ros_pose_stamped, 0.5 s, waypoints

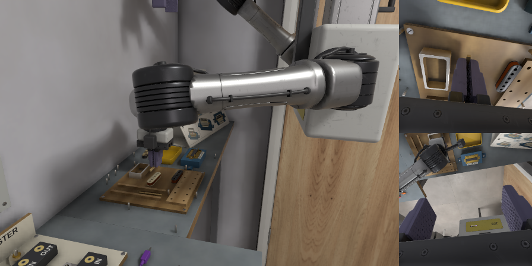R 500 30 487, 0 0 -100, 0 -100 0, 94. L 497 143 43, 0 0 -100, -100 2 0, 4. Base. Camera 211 849 381, 20 -93 -31, -97 -22 3
right_pose: {position: {x: 0.4997, y: 0.0303, z: 0.4870}, orientation: {x: -1.000, y: 0.000, z: 0.000, w: 0.000}}
right_gripper: {position: 0.0940}
left_pose: {position: {x: 0.4969, y: 0.1428, z: 0.0433}, orientation: {x: -0.699, y: 0.715, z: -0.002, w: 0.001}}
left_gripper: {position: 0.0036}
base: {forward: 0.0000, left: 0.0000, turn_left: 0.000}

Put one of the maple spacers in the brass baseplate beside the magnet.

right_pose: {position: {x: 0.5000, y: 0.0303, z: 0.4872}, orientation: {x: -1.000, y: 0.000, z: 0.000, w: 0.000}}
left_pose: {position: {x: 0.4430, y: 0.0422, z: 0.0624}, orientation: {x: -0.705, y: 0.710, z: 0.000, w: 0.002}}
left_gripper: {position: 0.0047}
